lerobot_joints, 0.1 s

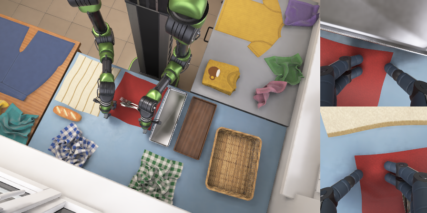R joints -29 -9 115 -19 -71 -151, 432 -65 17, 0 0 -100, -100 0 0, 36, tips 0 -27 145, 12 26 147, -12 26 147. L joints -12 -13 119 -14 -68 -159, 434 175 17, 0 0 -100, 99 16 0, 36, tips 0 27 146, 12 -26 146, -12 -26 146. Torso joints 586. Base. Camera 583 305 1268, -22 -8 -97, -36 93 1
{"right_j1.pos": -28.8, "right_j2.pos": -8.6, "right_j3.pos": 114.8, "right_j4.pos": -19.0, "right_j5.pos": -70.7, "right_j6.pos": -150.7, "right_grip.pos": 28, "right_thumb_x.pos": 0.0, "right_thumb_y.pos": -27.0, "right_thumb_z.pos": 145.4, "right_index_x.pos": 11.5, "right_index_y.pos": 26.1, "right_index_z.pos": 146.6, "right_middle_x.pos": -11.5, "right_middle_y.pos": 26.1, "right_middle_z.pos": 146.6, "left_j1.pos": -11.6, "left_j2.pos": -13.4, "left_j3.pos": 119.1, "left_j4.pos": -14.3, "left_j5.pos": -68.0, "left_j6.pos": -158.6, "left_grip.pos": 29, "left_thumb_x.pos": 0.0, "left_thumb_y.pos": 27.2, "left_thumb_z.pos": 145.6, "left_index_x.pos": 11.5, "left_index_y.pos": -26.3, "left_index_z.pos": 146.5, "left_middle_x.pos": -11.5, "left_middle_y.pos": -26.2, "left_middle_z.pos": 146.4, "t1.pos": 585.7, "forward.pos": 0.0, "left.pos": 0.0, "turn_left.pos": 0.0}

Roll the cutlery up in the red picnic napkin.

{"right_j1.pos": -28.8, "right_j2.pos": -8.8, "right_j3.pos": 114.7, "right_j4.pos": -19.0, "right_j5.pos": -70.4, "right_j6.pos": -150.7, "right_grip.pos": 20, "right_thumb_x.pos": 0.0, "right_thumb_y.pos": -18.0, "right_thumb_z.pos": 142.4, "right_index_x.pos": 11.5, "right_index_y.pos": 19.1, "right_index_z.pos": 144.6, "right_middle_x.pos": -11.5, "right_middle_y.pos": 19.1, "right_middle_z.pos": 144.6, "left_j1.pos": -11.6, "left_j2.pos": -13.8, "left_j3.pos": 119.0, "left_j4.pos": -14.3, "left_j5.pos": -67.6, "left_j6.pos": -158.4, "left_grip.pos": 19, "left_thumb_x.pos": 0.0, "left_thumb_y.pos": 17.2, "left_thumb_z.pos": 142.6, "left_index_x.pos": 11.5, "left_index_y.pos": -19.3, "left_index_z.pos": 144.4, "left_middle_x.pos": -11.5, "left_middle_y.pos": -19.2, "left_middle_z.pos": 144.4, "t1.pos": 585.3, "forward.pos": 0.1, "left.pos": 0.0, "turn_left.pos": 0.0}
